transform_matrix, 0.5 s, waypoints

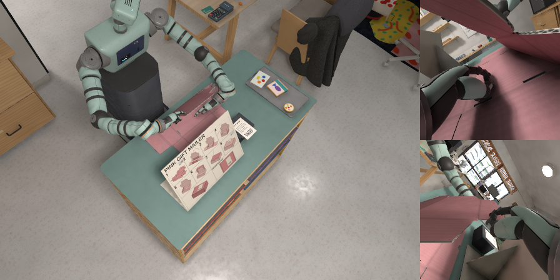R 642 -132 1006, 16 46 -87, 8 88 47, 0, tips 28 66 79, 24 93 102, 4 34 54. L 598 82 806, -28 -38 -88, -14 92 -35, 0, tips 28 -65 79, 24 -93 102, 4 -34 54. Base. Camera 1203 -600 2239, -28 36 -89, 73 68 5
right matrix: -0.983 0.083 0.163 0.642 0.150 0.877 0.457 -0.132 -0.105 0.474 -0.874 1.006; gripper: 0.000; thumb: 0.028 0.066 0.079; index: 0.024 0.093 0.102; middle: 0.004 0.034 0.054
left matrix: -0.951 -0.143 -0.275 0.598 -0.030 0.925 -0.379 0.082 0.309 -0.352 -0.883 0.806; gripper: 0.000; thumb: 0.028 -0.065 0.079; index: 0.024 -0.093 0.102; middle: 0.004 -0.034 0.054
base: 0.000 0.000 0.000

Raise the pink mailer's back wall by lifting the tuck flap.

right matrix: -0.982 0.087 0.170 0.589 0.156 0.879 0.451 -0.131 -0.110 0.469 -0.876 1.031; thumb: 0.027 0.066 0.079; index: 0.023 0.092 0.102
left matrix: -0.948 -0.148 -0.281 0.598 -0.035 0.929 -0.368 0.082 0.316 -0.339 -0.886 0.799; index: 0.020 -0.083 0.105; middle: 0.004 -0.033 0.056
